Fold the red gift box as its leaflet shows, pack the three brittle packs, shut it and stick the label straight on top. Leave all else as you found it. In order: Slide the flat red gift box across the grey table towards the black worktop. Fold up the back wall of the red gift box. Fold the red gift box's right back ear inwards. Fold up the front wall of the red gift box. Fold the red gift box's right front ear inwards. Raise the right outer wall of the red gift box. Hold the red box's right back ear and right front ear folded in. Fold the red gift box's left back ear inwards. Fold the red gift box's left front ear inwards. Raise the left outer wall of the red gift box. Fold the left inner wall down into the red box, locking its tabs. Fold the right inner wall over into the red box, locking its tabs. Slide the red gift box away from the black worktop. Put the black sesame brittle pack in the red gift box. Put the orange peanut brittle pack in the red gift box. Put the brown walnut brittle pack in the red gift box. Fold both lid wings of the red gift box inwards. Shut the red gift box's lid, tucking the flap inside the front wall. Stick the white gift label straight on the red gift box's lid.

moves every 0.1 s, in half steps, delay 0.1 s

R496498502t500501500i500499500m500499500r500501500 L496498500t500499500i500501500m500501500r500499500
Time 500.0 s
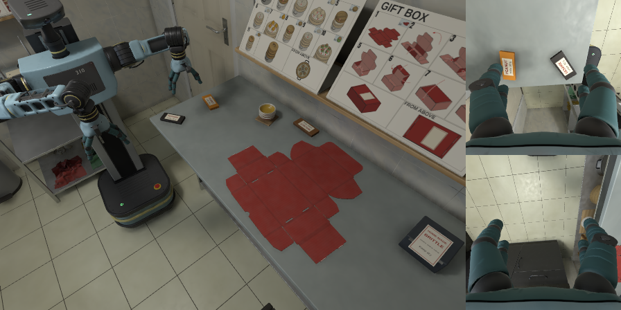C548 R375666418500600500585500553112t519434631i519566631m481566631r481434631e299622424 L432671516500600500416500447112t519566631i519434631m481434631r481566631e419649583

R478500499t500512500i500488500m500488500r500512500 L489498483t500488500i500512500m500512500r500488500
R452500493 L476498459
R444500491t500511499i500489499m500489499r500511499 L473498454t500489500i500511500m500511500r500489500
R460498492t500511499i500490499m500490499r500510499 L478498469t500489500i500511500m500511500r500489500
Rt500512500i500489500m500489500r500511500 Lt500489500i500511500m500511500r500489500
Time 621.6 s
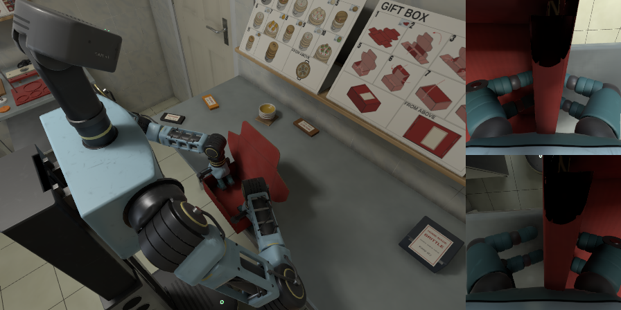C548 R502724369500600500444500583016t519486607i519518607m481517607r481495607e511656294 L471724415500600500444500583015t519515609i519485609m481484609r481516609e398663437

hold
hold
hold
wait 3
R494512504 L498514500t500495500i500505500m500505500r500495500
R492506506 L498510500
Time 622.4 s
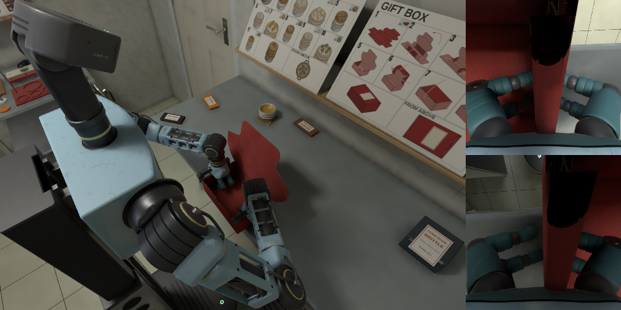C548 R502724369500600501444499583016t519486607i519518607m481517607r481494607e511656294 L471724415500600499443501582015t519515609i519485609m481484609r481516609e398663437

R492500506 L498504500t500495500m500505500r500495500
R494496506 L498498500t500501500i500505500m500505500r500501500
R494496506 L498496498t500499499i500501500m500501500r500499499
R496496506 L500498500t500497498i500502498m500502498r500496497
R505498510 L510498507
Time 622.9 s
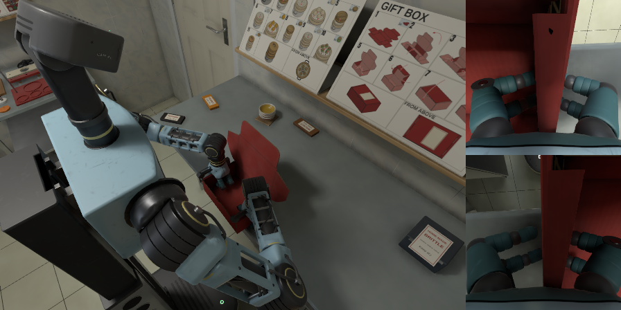C548 R502723370499600500444499583016t519486607i519518607m481517607r481493609e511657294 L471723415500600500443500582007t519513610i519490609m481490609r481514610e397663437

R519498519 L523498515500498500500
R529500526498496500500 L535498524500496500500
R532500528 L541498526
R532500528500496500500 L541498526500496498500
R532500528500496498500 L541498526500496498500
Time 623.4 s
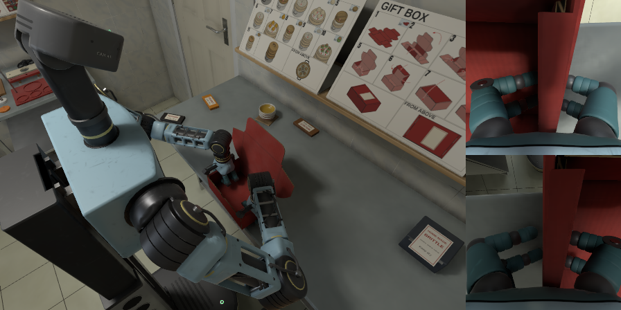C548 R507723374499600499442500582016t519486607i519518607m481517607r481493609e512656298 L476723420499600500442500582006t519513610i519490608m481490609r481512609e401663437

R532500528 L541498526500496498500
R532500528500496498500 L539498524500496500500
R532500530500496500500 L527498516
R530500528500496500500
R519500519 L506498500500498498500
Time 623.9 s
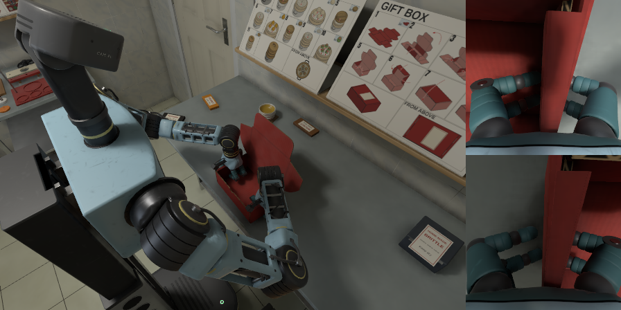C548 R515723380500600499441501581016t519486607i519518607m481517607r481493609e513655304 L483723425499600500440500580006t519513610i519490608m481489609r481512609e408662437

R507500510
hold
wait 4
Rt500498500i500501500m500501500r500502498 Lt500498499i500501500m500501500r500498499
Rt500495502i500503502m500504502r500494500 Lt500499500i500499500m500499500r500499500
Rt500491502i500506502m500507502r500485500 Lt500502500i500498500m500498500r500502500
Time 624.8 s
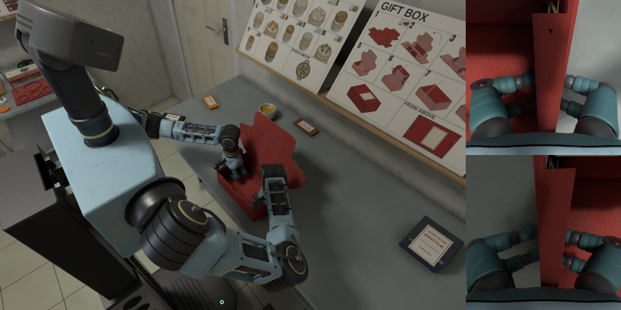C548 R517723381500600499440500580017t519485608i519518607m481517607r481492609e514655306 L484723426500600500440500580006t519512610i519490608m481490609r481512609e408662437

Rt500491502i500506502m500507502r500484500 Lt500505500i500496500m500496500r500504500
Rr500487500 Lt500511499i500489500m500489500r500511499
Rr500493500 Lt500512500i500487501m500487501r500512500
Rt500499500r500497500 Lt500507500r500508500
hold
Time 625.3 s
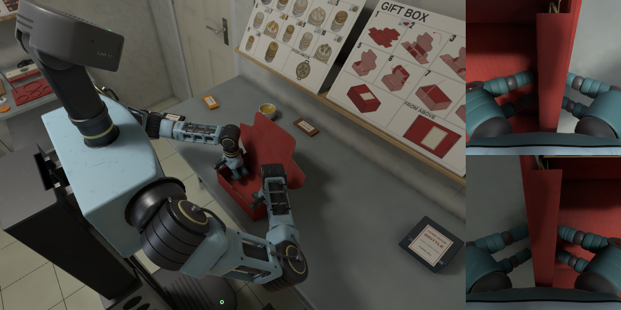C548 R517723382500600499440500580033t519475610i519524609m481524609r481475609e513655306 L484723425500600500440500580029t519524610i519479609m481478609r481523609e408662437

hold
hold
R500484500 L498484500
R500454500 L498454500
R500426500 L498426500
R498414498502500498500 L498412498
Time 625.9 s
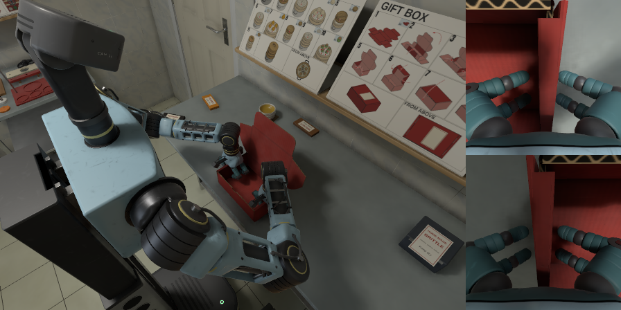C548 R517719382500600499440500580034t519475610i519524609m481525609r481475609e514654306 L484719425500600500440501580034t519525610i519475609m481475610r481525609e408661437

R499412486 L488412503
R504414468 L471414512
R511420445 L448420525
R515426421 L428426536
R517432407 L415432543e429460552
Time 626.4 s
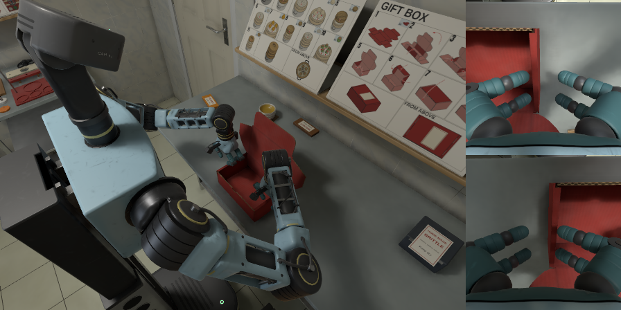C548 R518700376501600501440500580034t519475610i519524609m481525610r481475609e518649300 L479700428501600500440501580034t519525610i519475609m481475610r481525609e405658443

R518436399 L409436547e421446557
R515448417 L424448538e433444550
R507470448 L451470523
R503488478 L479488509
L494498502500500502500
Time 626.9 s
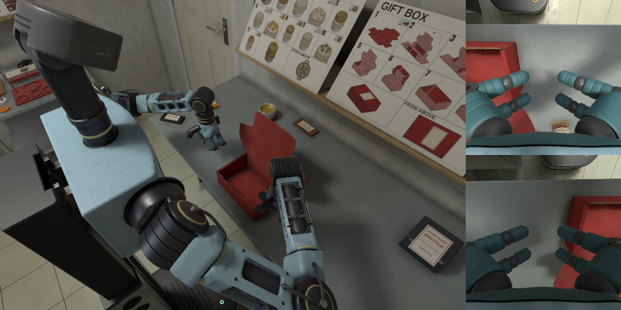C548 R521689359501600501440500580034t519475610i519524609m481525610r481475609e520641283 L464689436501600500440501580034t519525610i519475609m481475610r481525609e390649453

hold
L498500500
hold
hold
R496498498
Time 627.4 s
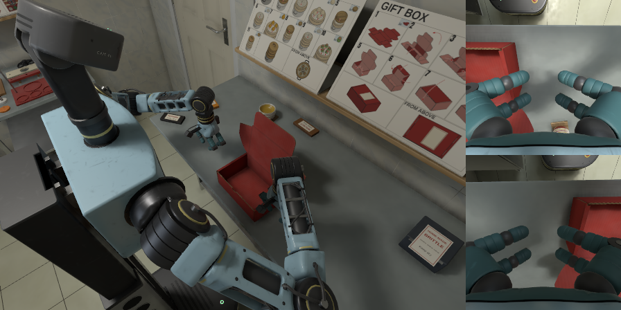C548 R522689359500600500440500580034t519475610i519524609m481525610r481475609e520640282 L463689436500600500440500580034t519525610i519475609m481475610r481525609e390648453

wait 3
Lt500502502i500498503m500498502r500502502
Lt500510512i500489513m500490512r500511512
R498498500 Lt500523519i500475520m500475520r500525520
Lt500531517i500466518m500466518r500534518
Lt500529509i500471510m500471510r500529510
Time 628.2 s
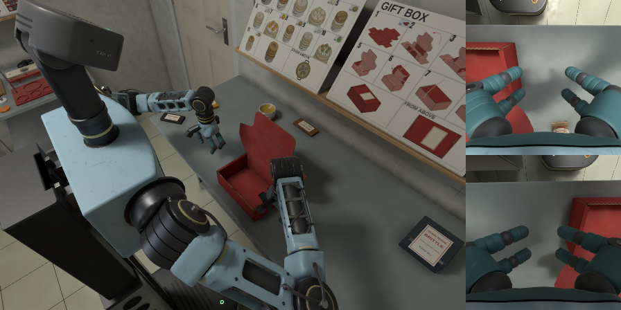C548 R521689359500600500440500580034t519475610i519524609m481525610r481475609e520640282 L464689436500600500440500580068t519542626i519459625m481459625r481541625e390648453

Li500484503m500484503r500516503
Li500491500m500491500r500508500
Li500496500m500496500r500504500
hold
Rt500498503i500502503m500502503r500499503
Rt500490512i500511512m500511512r500490512
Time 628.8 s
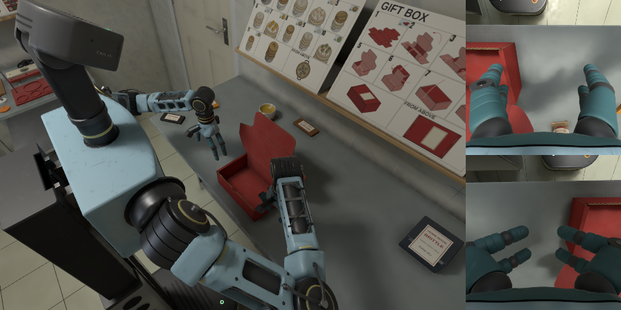C548 R521689359500600500440500580034t519475610i519524609m481525610r481475609e520640283 L464689436500600500440500580112t519566631i519434631m481434631r481566631e390648453

Rt500477519i500526520m500526520r500475520
Rt500469517i500534518m500534518r500466518
Rt500471509i500529510m500529510r500471510
Rt500483502i500515503m500515503r500484503
Ri500509500m500508500r500491500
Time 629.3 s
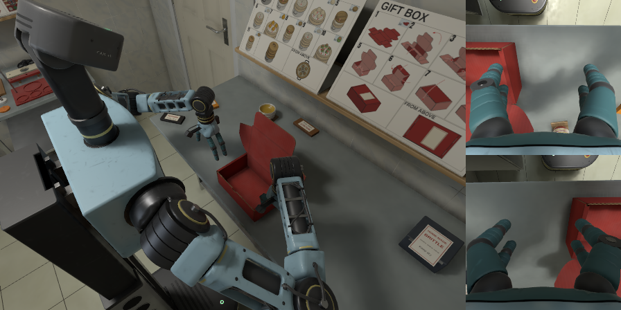C548 R521689359500600500440500580100t519441632i519557631m481558631r481443631e520640283 L464689436500600500440500580112t519566631i519434631m481434631r481566631e390648453

Ri500504500
Rt500499500
Rm500501500 L485500517500486500500t500488500i500512500m500512500r500488500
L461502552500460500500
L439504583500436500500t500490499i500510499m500511499r500489499
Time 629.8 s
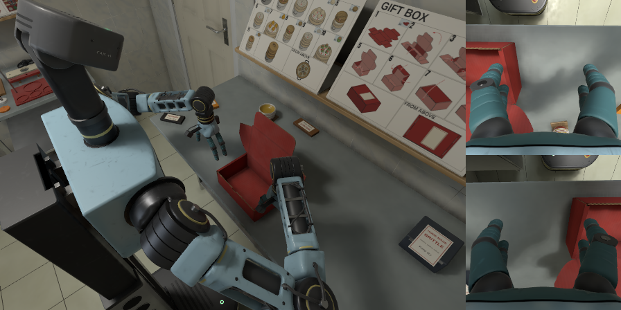C548 R521689359500600500440500580112t519434631i519566631m481566631r481434631e520640283 L463689436500600500439500579110t519562632i519436632m481437632r481564631e389648453

L426504600500424500500t500495499i500509499m500509499r500491499
L424504604500422500500t500494500i500509501m500509501r500491501
L424504604500420500500t500496500i500503500m500504500r500496500
L426504602502420500500t500492501i500511501m500511501r500488501
L426504602502420502500t500485500i500522499m500523499r500477499
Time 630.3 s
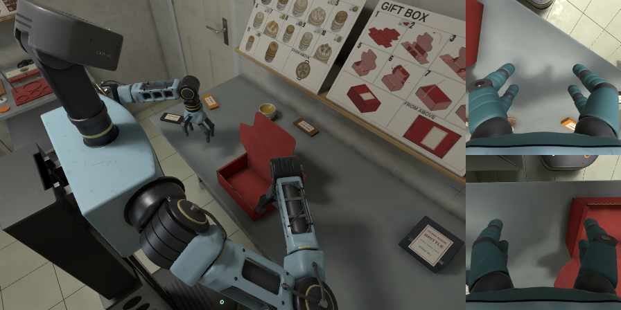C548 R521689359500600500440500580112t519434631i519566631m481566631r481433631e520640282 L449690457501600499407501537082t519549631i519451632m481452632r481548631e372639455

L426504602502422502500t500502500i500498500m500498500r500502500
L426504602500422500500i500491499r500510499
L426504602502422500500i500488499m500487499
L426504602502422500500
L426504602502422502500
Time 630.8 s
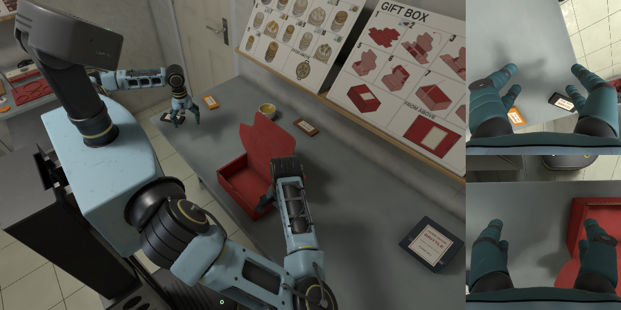C548 R521689359500600500440500580112t519434631i519566631m481566631r481433631e520640283 L433692480501600499403500477079t519548632i519453632m481454632r481546631e361626456

L426504602502422500500r500501500
L424504602502422500500
L424504602502420500500
L426502602502420502500
L426504600502420502500
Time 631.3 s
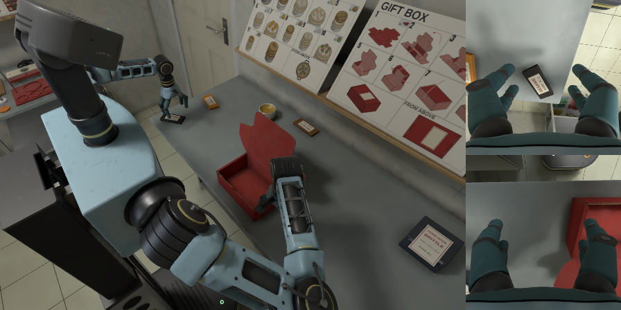C548 R521689359500600500440500580112t519434631i519566631m481566631r481433631e520640283 L417693503501600500433500426082t519549631i519451631m481451631r481549631e358620456

L439504581502436502500
L463504546502462502500
hold
hold
hold
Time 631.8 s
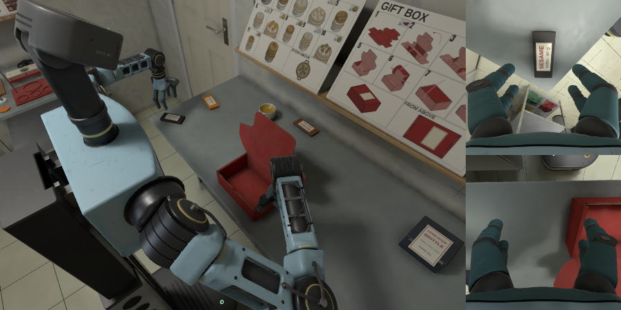C548 R521689359501600500440500580112t519434631i519566631m481566631r481433631e520640283 L405694518500600499468500405082t519549631i519451631m481451631r481549631e362626456

hold
hold
hold
L500496496
hold
L498496496
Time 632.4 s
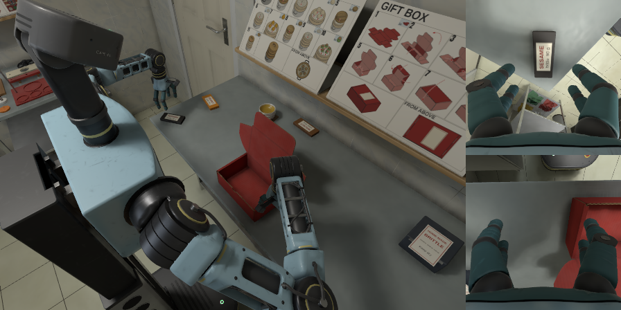C548 R521689359500600500440500580112t519434631i519566631m481566631r481433631e520640283 L406694518500600500468500405082t519549631i519451631m481451631r481549631e362626456

hold
hold
hold
L500530496t500496500i500505500m500505500r500495500
L502564494
L504588494t500496500i500505500m500505500r500495500
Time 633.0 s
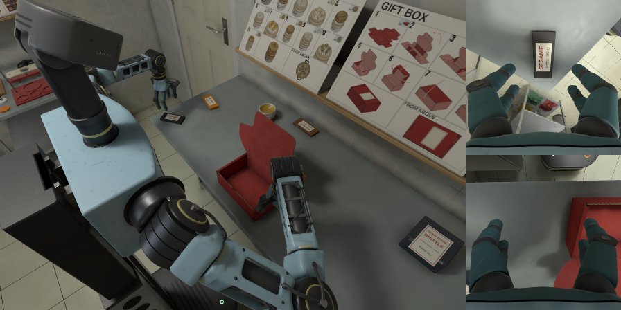C548 R521689359500600500440500580112t519434631i519566631m481566631r481433631e520640283 L405696518499600500468500405078t519547631i519453631m481453631r481547631e362626456

L506590494500502498500t500499500i500502500m500502500r500498500
L504580494t500494500i500510500m500511500r500490500
L502568494t500498500i500501500m500501500r500499500
L500556496t500494500i500509500m500508500r500491500
L500550498t500501500i500497500m500496500r500503500
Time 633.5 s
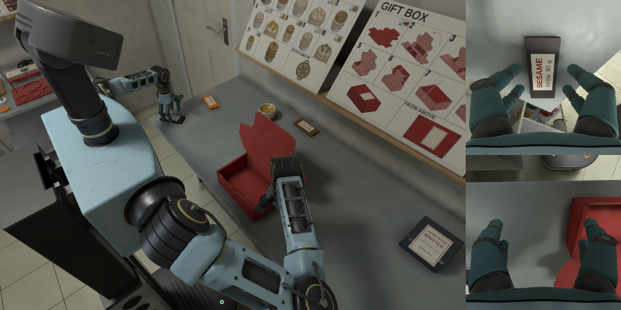C548 R521689359500600500440500580112t519434631i519566631m481566631r481433631e520640283 L406714517500600499467499406066t519542631i519460631m481461631r481540631e368636455

L500532498
hold
hold
hold
hold
hold
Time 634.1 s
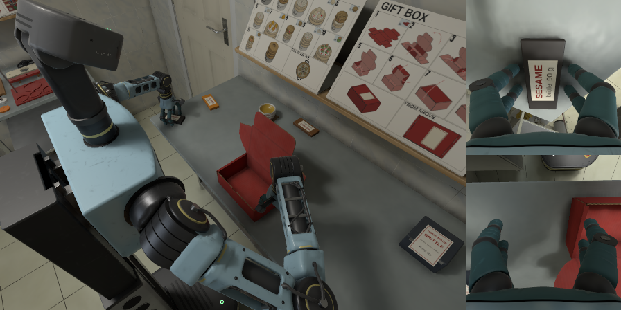C548 R521689359500600500440500580112t519434631i519566631m481566631r481433631e520640283 L407720517500600500467500406069t519543631i519458631m481457631r481542631e371640454

Lt500496500i500505500m500505500r500495500
hold
Lt500496500i500505500m500505500r500495500
Lt500496500i500505500m500505500r500495500
Lt500495500i500505500m500505500r500495500
Lt500495500i500505500m500505500r500495500
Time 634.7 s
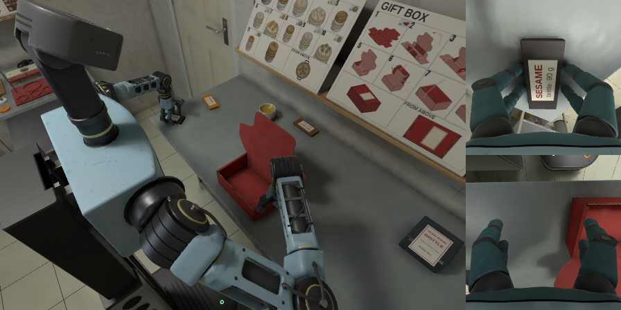C548 R521689359500600500440500580112t519434631i519566631m481566631r481433631e520640283 L407720517500600500467500406057t519537631i519464631m481463631r481536631e371640454

Lt500495500i500505500m500505500r500495500
Lt500495500i500505500m500505500r500495500
Lt500498500i500500499m500501500r500499500
Lt500495499i500508499m500508499r500492499
Lt500490498i500516497m500516497r500484497
Lt500486497i500523495m500522495r500479495
L498496498t500487497i500521495
L498484498
L496464496
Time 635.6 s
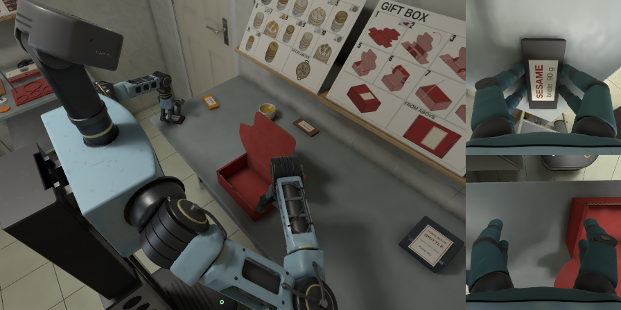C548 R521689359500600500440500580112t519434631i519566631m481566631r481433631e520640283 L407720517500600500467500406047t519531631i519468631m481469631r481531631e371640454

L487426489
L483396477500502500500
L503396452500516500500
L536418424500534500500
R500500496 L568450402498550500500e474442504
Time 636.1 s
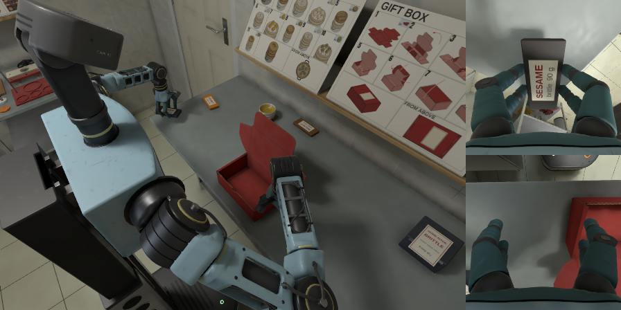C548 R521689359500600500440500580112t519434631i519566631m481566631r481433631e520640283 L405705514500600501465501406047t519531631i519468631m481469631r481531631e361629454

L586472391498556500500e494472506
L593486389496560500500
L595490389498560500500
L594490391498562500500
L596490391498562500500
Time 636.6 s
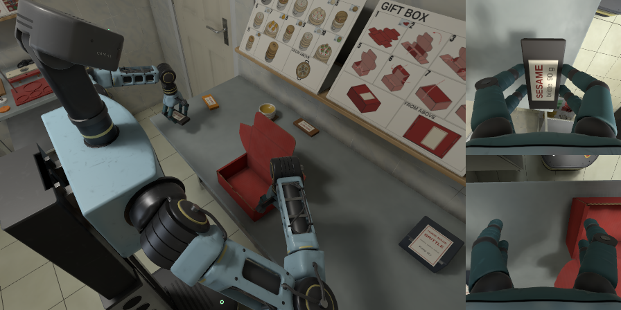C548 R521689359500600500440500580112t519434631i519566631m481566631r481433631e520641283 L422699492500600501431500428047t519531631i519468631m481469631r481531631e358624455

L596490391498560500500
L596490391498560498500
L596490391498560498500
L596490391498560498500
L594490391500560498500
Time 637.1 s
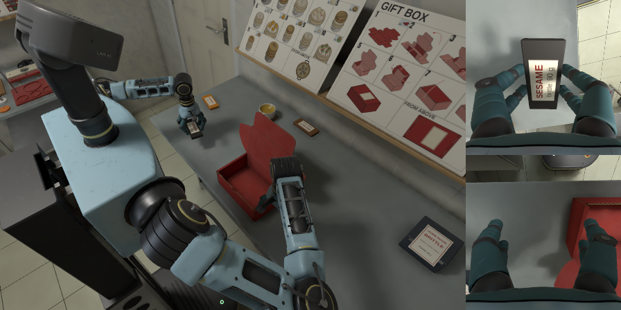C548 R521689359501600500440500580112t519434631i519566631m481566631r481433631e520641283 L443697469500600500406500466047t519531631i519468631m481469631r481531631e368638454

L594490391500560498500
L594492391500560500500
L592492391500560500500
L591494389500560500500
L587494387498562498500
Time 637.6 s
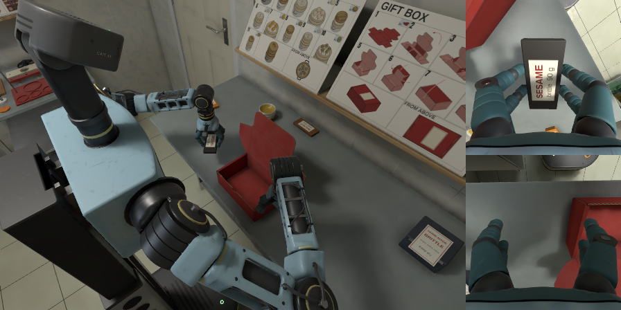C548 R521689359501600500440500580112t519434631i519566631m481566631r481433631e520641282 L464696446499600501401499511047t519531631i519468631m481469631r481531631e389650452

L585496385498562498500
L583496385498560498500
L581498382500560500500
L581498382500560498500
L581498382498560498500
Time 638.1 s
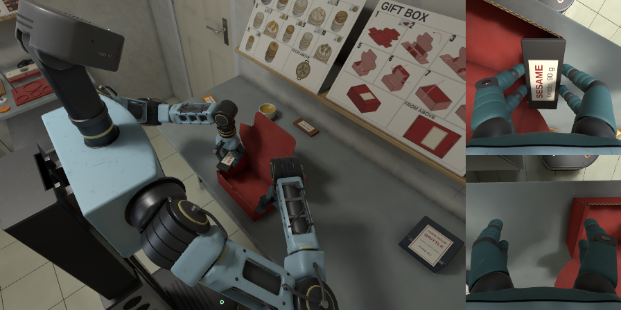C548 R521689359500600500440500580112t519434631i519566631m481566631r481433631e520641282 L483695421499600500416499555047t519531631i519468631m481469631r481531631e412654445

L576496390498556498500
L553496423498538498500
L524498461500520498500
hold
hold
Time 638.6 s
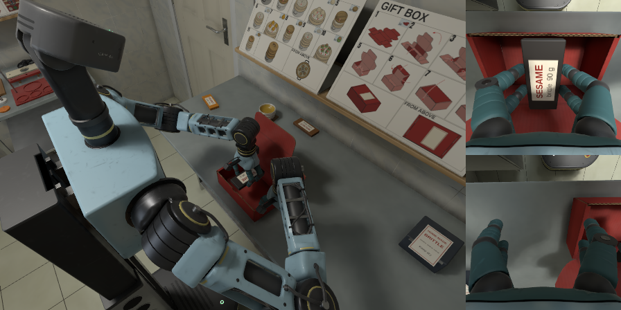C548 R522689358500600500440500580112t519434631i519566631m481566631r481433631e520641282 L498695401499600501441499580047t519531631i519468631m481469631r481531631e430652435

L496498502
hold
hold
hold
L496498502
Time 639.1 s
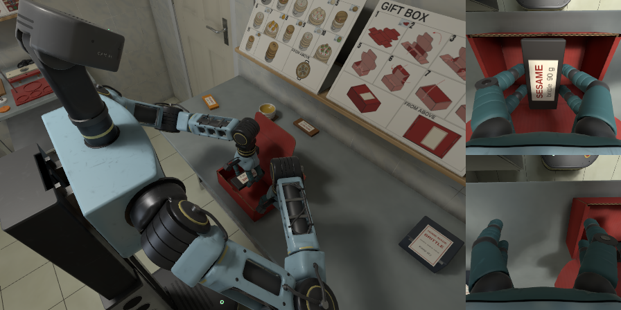C548 R521689359500600500440500580112t519434631i519566631m481566631r481433631e520641282 L498695401500600500441500581047t519531631i519468631m481469631r481531631e430652435

hold
hold
L496500502
hold
hold
L506516506
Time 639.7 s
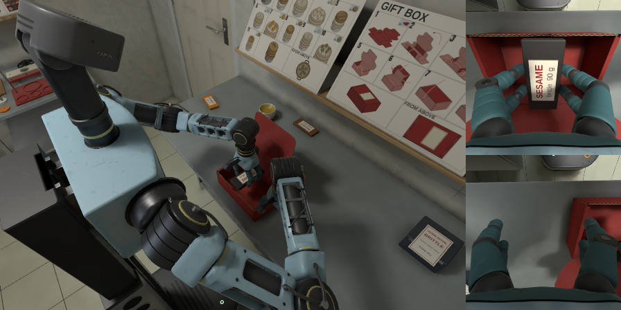C548 R521689359500600500440500580112t519434631i519566631m481566631r481433631e520640282 L497695401500600500441500581047t519531631i519468631m481469631r481531631e430652435

L515534513
L513552513
L508560508
L500564502
L498566500
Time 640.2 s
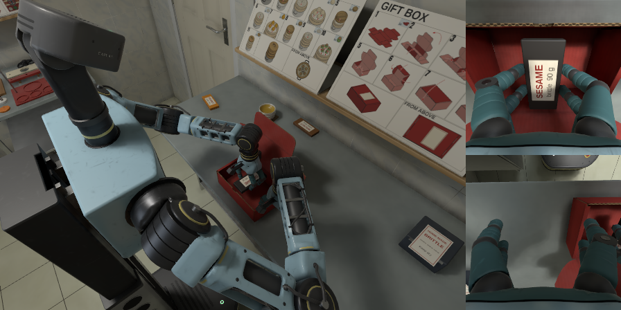C548 R522689359500600500440500580112t519434631i519566631m481566631r481433631e520641282 L500704403499600500441499581047t519531631i519468631m481469631r481531631e430653434

L496568500
L498564500
L498544500
hold
L498504500
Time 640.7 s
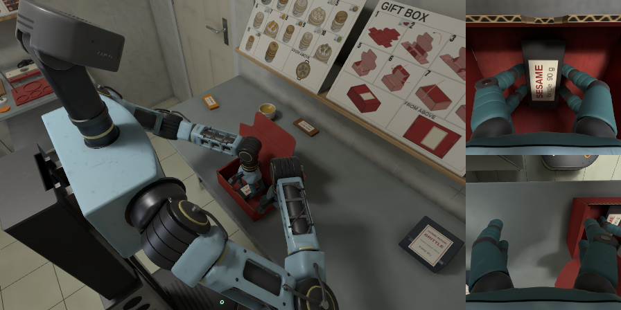C548 R521689359500600500440500580112t519434631i519566631m481566631r481433631e520640282 L500717403499600500441499581047t519531631i519468631m481469631r481531631e429656431

hold
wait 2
L498502500
L498506500
L498510500
L496510500
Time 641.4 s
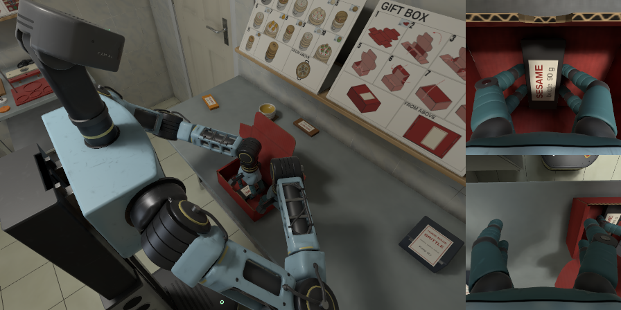C548 R521689359500600500440500580112t519434631i519566631m481566631r481433631e520640282 L500719403500600500441500581047t519531631i519468631m481469631r481531631e429656430

L496510500
L498498500
hold
L498498500
hold
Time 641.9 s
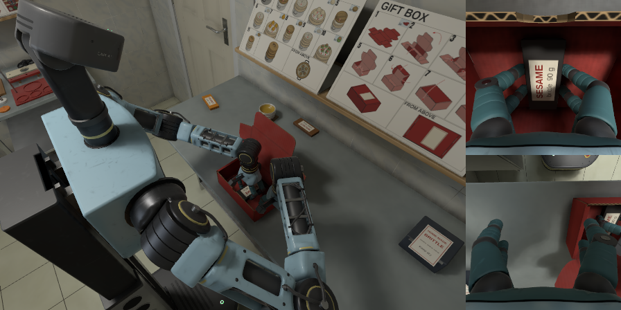C548 R521689359500600500440500580112t519434631i519566631m481566631r481433631e520641282 L500719403500600500441500581046t519531631i519469631m481469631r481531631e428657430

hold
hold
R518474469 Lt500490498i500518496m500518496r500482496
R538450440 L496496500t500496500i500507499m500507499r500493499
R551430417 L496476500t500501500i500499500m500499500r500501500
R553426411 L496448500t500503500i500497500m500497500r500503500
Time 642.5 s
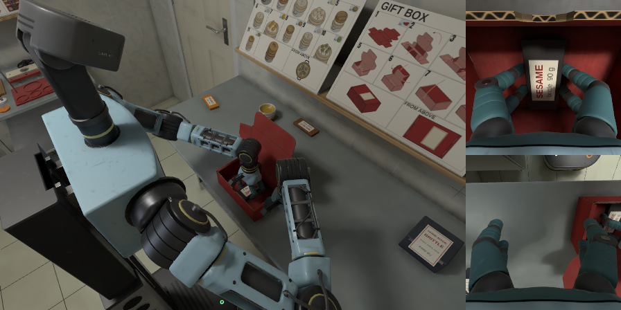C548 R526684353501600501440500580112t519434631i519566631m481566631r481433631e521637278 L500719403500600500441500581048t519532631i519468631m481468631r481532631e428657430

R555426409 L496408500t500504500i500496500m500496500r500504500
R555426411 L492380502498498500500t500510500i500490500m500490500r500510500
R555426411 L479372517498492502500t500508500i500492500m500492500r500508500
R553430417 L464380538500484502500t500505500i500495500e487468551
R536450440 L444410571500474502500t500501500e463454580
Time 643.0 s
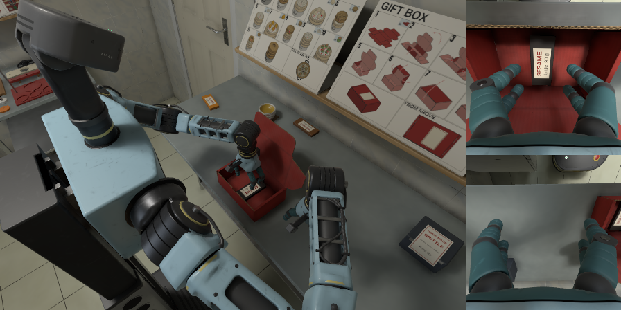C548 R538668333500600501440500580112t519434631i519566631m481566631r481433631e517618261 L498698404501600500439501579067t519542631i519459631m481459631r481541631e429653435

L428438596500466502500e437454588
L417458613500460502500e415456587
R498496502498500500500 L413466619500456502500e403454577
R498498500 L413466619500456502500e400454566
L413466617500456502500
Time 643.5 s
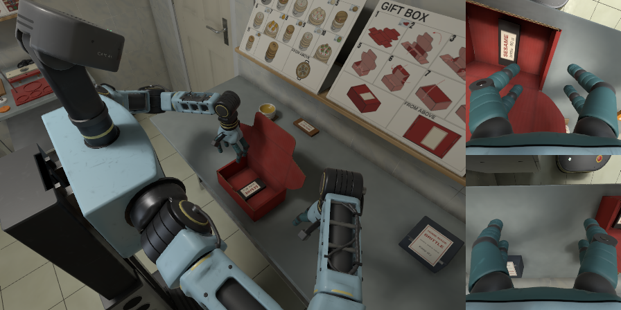C548 R542663328500600500440500580112t519434631i519566631m481566631r481433631e514610256 L483685426501600500420501560067t519542631i519459631m481458631r481542631e414645452

L413466617500456502500
L415466619500456502500
L419472624500456502500
L423478626500454502500
L428486630500454502500
